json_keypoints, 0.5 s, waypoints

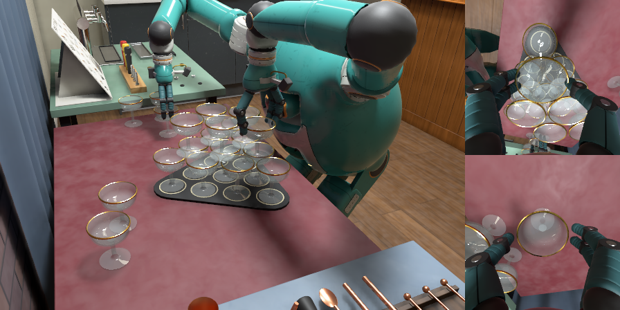R 354 -320 816, 0 0 -100, 35 94 0, 92, tips 0 -55 145, 12 54 146, -12 54 146. L 307 111 916, 0 -2 -100, 99 13 -1, 71, tips 0 45 145, 12 -43 146, -12 -43 147. Base. Camera 803 760 1290, -48 -73 -49, -84 54 1
{"right": {"points": [353.7, -320.3, 936.1, 334.6, -372.3, 815.9, 373.7, -267.6, 816.3], "thumb": [0.0, -55.3, 145.2], "index": [11.5, 53.5, 146.4], "middle": [-11.5, 53.5, 146.5]}, "left": {"points": [307.2, 113.1, 1036.1, 352.0, 116.5, 915.8, 261.4, 105.1, 916.4], "thumb": [0.0, 45.2, 145.2], "index": [11.5, -43.2, 146.4], "middle": [-11.5, -43.4, 146.7]}, "base": [0.0, 0.0, 0.000]}

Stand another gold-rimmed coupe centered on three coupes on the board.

{"right": {"points": [353.6, -320.3, 932.3, 337.7, -364.6, 812.1, 371.0, -275.3, 812.5], "thumb": [0.0, -42.8, 145.2], "index": [11.5, 44.5, 146.4], "middle": [-11.5, 45.0, 146.5]}, "left": {"points": [307.2, 112.8, 1031.3, 344.6, 115.2, 911.1, 268.7, 105.6, 911.6], "thumb": [0.0, 40.7, 145.1], "index": [11.5, -39.6, 146.4], "middle": [-11.5, -39.8, 146.7]}}
